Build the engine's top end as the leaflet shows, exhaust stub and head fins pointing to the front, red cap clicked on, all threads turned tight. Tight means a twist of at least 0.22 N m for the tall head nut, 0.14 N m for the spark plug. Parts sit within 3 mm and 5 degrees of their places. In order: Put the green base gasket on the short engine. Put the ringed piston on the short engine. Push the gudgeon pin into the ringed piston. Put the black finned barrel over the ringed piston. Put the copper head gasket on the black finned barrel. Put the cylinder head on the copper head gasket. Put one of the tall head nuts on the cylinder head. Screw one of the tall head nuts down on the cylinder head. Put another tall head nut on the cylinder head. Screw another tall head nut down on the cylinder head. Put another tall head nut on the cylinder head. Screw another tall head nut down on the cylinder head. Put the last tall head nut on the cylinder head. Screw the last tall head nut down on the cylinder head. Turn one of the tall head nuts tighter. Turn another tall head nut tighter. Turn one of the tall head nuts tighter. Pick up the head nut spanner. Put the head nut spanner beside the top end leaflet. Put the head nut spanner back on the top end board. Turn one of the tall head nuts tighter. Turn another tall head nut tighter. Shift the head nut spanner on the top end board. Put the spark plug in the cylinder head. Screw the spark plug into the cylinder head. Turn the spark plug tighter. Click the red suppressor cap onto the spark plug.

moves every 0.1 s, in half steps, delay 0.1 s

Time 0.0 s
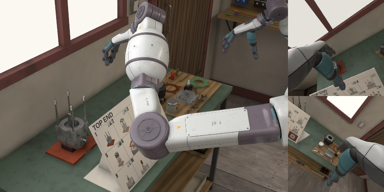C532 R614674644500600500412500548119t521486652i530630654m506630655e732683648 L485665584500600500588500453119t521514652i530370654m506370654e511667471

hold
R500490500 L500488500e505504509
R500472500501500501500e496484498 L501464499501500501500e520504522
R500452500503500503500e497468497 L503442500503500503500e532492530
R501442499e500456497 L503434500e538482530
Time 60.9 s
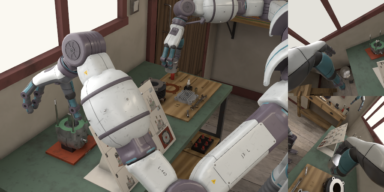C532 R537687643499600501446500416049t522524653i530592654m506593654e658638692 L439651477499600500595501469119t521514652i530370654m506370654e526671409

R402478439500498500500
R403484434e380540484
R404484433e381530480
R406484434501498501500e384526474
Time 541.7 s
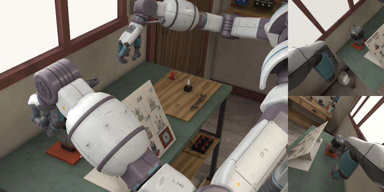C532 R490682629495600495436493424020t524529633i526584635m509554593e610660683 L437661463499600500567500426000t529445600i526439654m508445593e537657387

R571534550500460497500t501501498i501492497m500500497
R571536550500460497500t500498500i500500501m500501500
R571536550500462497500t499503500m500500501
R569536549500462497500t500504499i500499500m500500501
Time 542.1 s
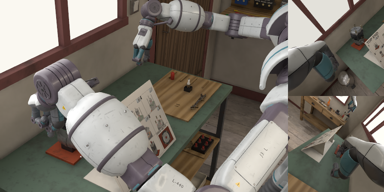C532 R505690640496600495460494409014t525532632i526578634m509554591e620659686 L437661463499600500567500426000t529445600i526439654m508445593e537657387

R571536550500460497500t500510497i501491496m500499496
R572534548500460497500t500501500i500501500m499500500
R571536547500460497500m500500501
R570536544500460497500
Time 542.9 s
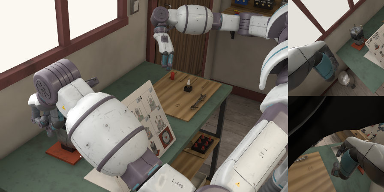C532 R534705658500600493514493401013t524535633i526581635m509554593e635658689 L437661463500600500567500426000t529445600i526439654m508445593e537657387

R572544516501460499500
R573544514501460499500
R574544513500460497500
R573544514501460496500
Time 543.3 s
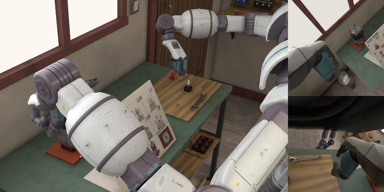C532 R549714662502600494541494409013t524535633i526581635m509554593e642657689 L437661463500600500567500426000t529445600i526439654m508445593e537657387

R572546513501460499500
R572546513501462499500
R573550512500462497500
R569558510500462497500e526490501
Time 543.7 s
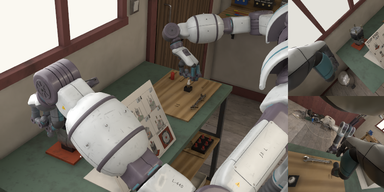C532 R564723665504600496565494424013t524535633i526581635m509554593e649656690 L437661463500600500567500426000t529445600i526439654m508445593e537657387

R557574511501464499500
R544584510501470499500
R530578505500478500500
R517558505500486500500
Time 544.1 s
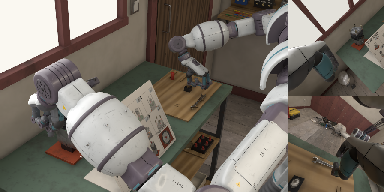C532 R577738668506600497582493443013t524535633i526581635m509554593e653656690 L437661463499600500567500426000t529445600i526439654m508445593e537657387

R510530504
R504510501
R500500500
hold
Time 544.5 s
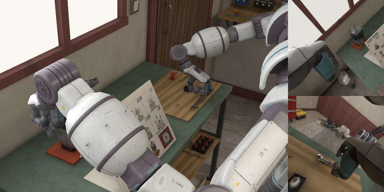C532 R579746668506600497585493448013t524535633i526581635m509554593e653659689 L437661463500600500567500426000t529445600i526439654m508445593e537657387

hold
R500500500500498500500
hold
hold
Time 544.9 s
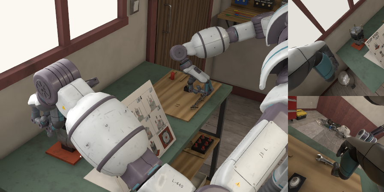C532 R579746668506600497586493449013t524535633i526581635m509554593e653659689 L437661463500600500567500426000t529445600i526439654m508445593e537657387

R497520500
R496540502
R497546500
R496536502
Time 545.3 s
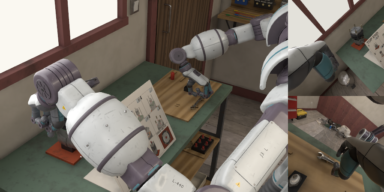C532 R579751668506600497586493449013t524535633i526581635m509554593e652661688 L437661463500600500567500426000t529445600i526439654m508445593e537657387

R497526500501498501500
R500518500
R501510499
hold
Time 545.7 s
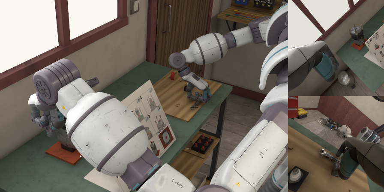C532 R578756669506600498586494450013t524535633i526581635m509554593e650664687 L437661463500600500567500426000t529445600i526439654m508445593e537657387

hold
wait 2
R500502500
hold
R500502500
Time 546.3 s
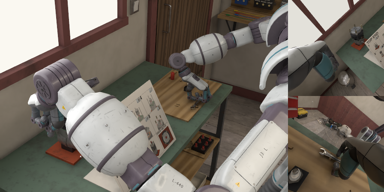C532 R578757669506600498586494450013t524535633i526581635m509554593e650664687 L437661463500600500567500426000t529445600i526439654m508445593e537657387

R500502500
R500504500
hold
hold
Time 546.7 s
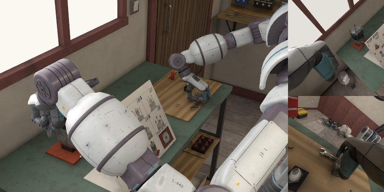C532 R578757669506600498586494450013t524535633i526581635m509554593e650664687 L437661463500600500567500426000t529445600i526439654m508445593e537657387

hold
hold
R500502500
hold
R500502500
R500502500
hold
R500504500t500500501
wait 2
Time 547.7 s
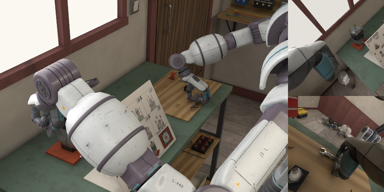C532 R578758669506600498586494450012t524535633i526581635m509554593e650665687 L437661463500600500567500426000t529445600i526439654m508445593e537657387

hold
R500498500t500499501
hold
R500498500
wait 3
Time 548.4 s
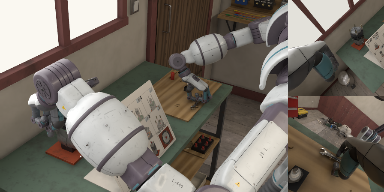C532 R578758669506600498586494450013t524535634i526581635m509554593e650665687 L437661463500600500567500426000t529445600i526439654m508445593e537657387

Rt500504500i500496500
Rt500505500i501495500
hold
Ri501495500
Ri500495500
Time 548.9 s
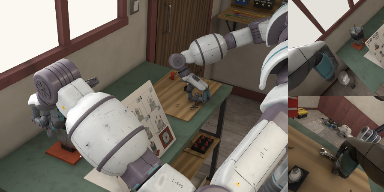C532 R578757669506600498586494450006t524539634i527577635m509554593e650665687 L437661463500600500567500426000t529445600i526439654m508445593e537657387

Rt500501500i500495500
Rt500503500i500495500
Rt500504500i501495500
Rt500501499i500499499
Rt500503498i500497498m500500498
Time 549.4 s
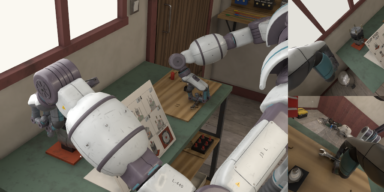C532 R578757669506600498586494450002t524541634i527571636m509554593e650665687 L437661463500600500567500426000t529445600i526439654m508445593e537657387

Rt501505496i501495496m500499496
Rt501507497i501494497
Rt501507497i502493497m500500496
Rm500500496
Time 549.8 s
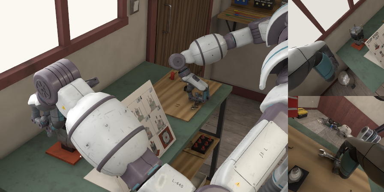C532 R578758669506600498586494450000t524542633i527571635m509554590e650665687 L437661463500600500567500426000t529445600i526439654m508445593e537657387

Rm500500496
Rm500500496
hold
Rt502511495i501489494m500500496
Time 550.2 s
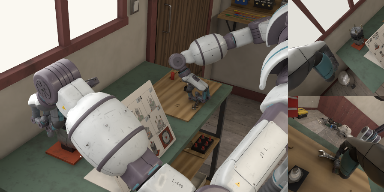C532 R578758669506600498586494450000t524542633i528570635m509554585e650665687 L437661463500600500567500426000t529445600i526439654m508445593e537657387

Rt502517492i502484491m500501497
Rt503518491i503484490m500501497
Rt503519491i503483490m500501498
Rm500501498
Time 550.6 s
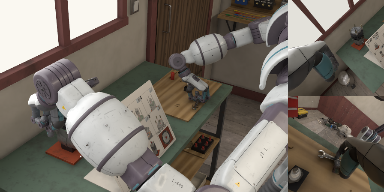C532 R578758669506600498586494450000t524542633i528569635m509554581e650665687 L437661463500600500567500426000t529445600i526439654m508445593e537657387

Ri503484491
hold
R500498500
R500492500
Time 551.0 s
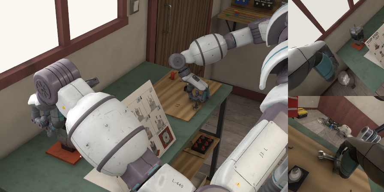C532 R578757669506600498586494450000t523543632i529570635m509556579e650665687 L437661463500600500567500426000t529445600i526439654m508445593e537657387

R501492499t504514494i501484490
R500488500t504512494i500488493
R499486501t504510495i500492497m500500501
R499486501t504508496i500495499m500500502
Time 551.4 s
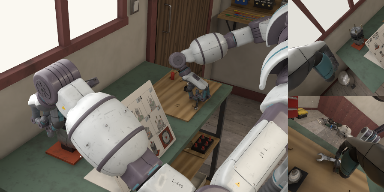C532 R578755668506600498586494450000t523544633i528566633m509556579e651664687 L437661463500600500567500426000t529445600i526439654m508445593e537657387

R500486500t504506497i500498500m500499503
R500486500t504503498i500501501m500499504
R500488500t503502498i500502501m500499504
Rt501502498i500501500m500500504
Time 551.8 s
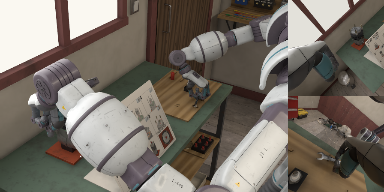C532 R578753669506600498586494450000t524544634i528566634m509555582e651662688 L437661463500600500567500426000t529445600i526439654m508445593e537657387

Ri500499500m500500503
Rt499502499m500500503
hold
Rm500500502
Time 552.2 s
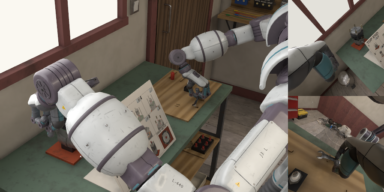C532 R578752669506600498586494450000t525543633i528568634m509554586e651662688 L437661463500600500567500426000t529445600i526439654m508445593e537657387

Ri500499499
hold
hold
R500502500500510500500
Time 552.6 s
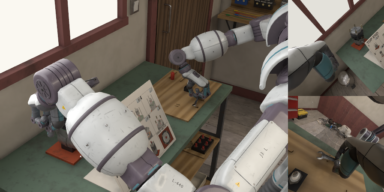C532 R578752669506600498586494450000t524543633i528567634m509554588e651662688 L437661463500600500567500426000t529445600i526439654m508445593e537657387

R500506500500518500500
R501510501500522500500
R499512501500520500500
R500510500500514500500
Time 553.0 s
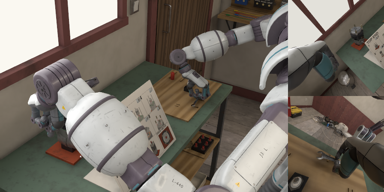C532 R578753668506600497582494443000t524543633i528568634m509554588e652662688 L437661463500600500567500426000t529445600i526439654m508445593e537657387

R500510500500508500500
R500508500
R500506500
R500504500
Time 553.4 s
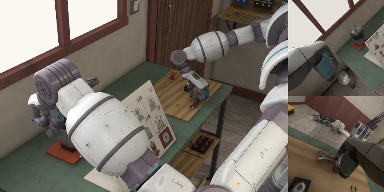C532 R578755669506600497576494435000t524543633i528568634m509554588e652663688 L437661463500600500567500426000t529445600i526439654m508445593e537657387

R500504500
Rt501502499
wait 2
Rt500501500
Rt499500500i500500501
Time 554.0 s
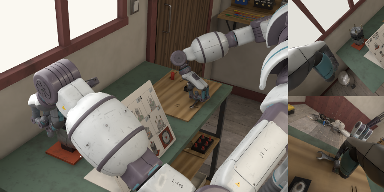C532 R578756669505600497576494435000t524543633i528568634m509554588e652663687 L437661463500600500567500426000t529445600i526439654m508445593e537657387

Rt500499500i500501500
hold
Rt500498500i500502500
Rt500498500i500502500
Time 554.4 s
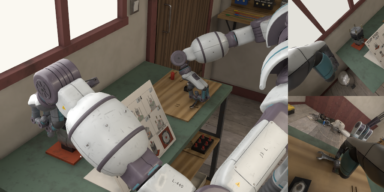C532 R578756669505600497576494435000t524543633i528569634m509554588e652663687 L437661463500600500567500426000t529445600i526439654m508445593e537657387

Rt500494500i499506500
Rt500491500i498510500m500500502
Rt500494500m500500504
Rt500499500i499505501m500500503
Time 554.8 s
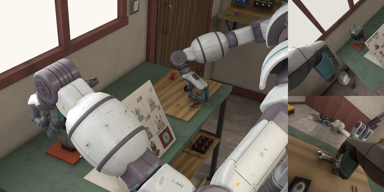C532 R578756669506600497576494435009t524536633i526576634m509554589e652663687 L437661463500600500567500426000t529445600i526439654m508445593e537657387

Rm500500503
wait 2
R501502501497494497500
R500502503495488493500
R499504501494484492500
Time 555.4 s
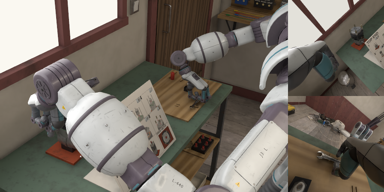C532 R578756669506600497576494436010t524536633i526580635m509554593e652663687 L437661463500600500567500426000t529445600i526439654m508445593e537657387

R497504500494484492500
R499502501497490495500
R500500500
hold
